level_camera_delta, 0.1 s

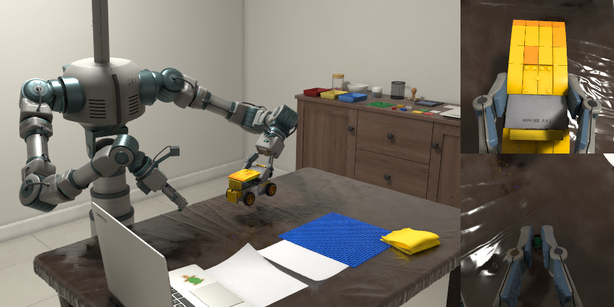R -144 546 1405, 63 75 21, 31 0 -95, 11. L 66 527 1578, -49 70 -51, -73 -1 69, 63. Base. Camera 648, 0 28 96, 100 1 0

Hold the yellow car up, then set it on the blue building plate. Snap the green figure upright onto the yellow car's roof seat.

R521458499500511500489 L487484461499495501490 B500500500
